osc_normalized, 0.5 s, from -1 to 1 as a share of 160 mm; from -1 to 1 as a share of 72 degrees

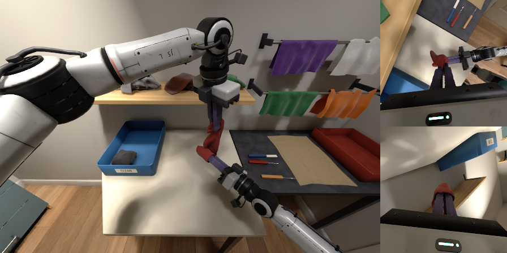R 524 -71 144, 78 63 0, -53 67 52, 4. L 505 -87 310, 12 -15 -98, -80 -60 0, 6. Base. Head 0 38. Camera 156 0 577, 79 0 -61, 0 -100 0

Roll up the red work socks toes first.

[0.000, 0.001, 0.004, 0.472, 0.381, 0.000, 0.94, 0.090, 0.069, -0.104, 0.016, 0.012, -0.002, 0.93, 0.000, 0.000, 0.000, 0.000, 0.000]
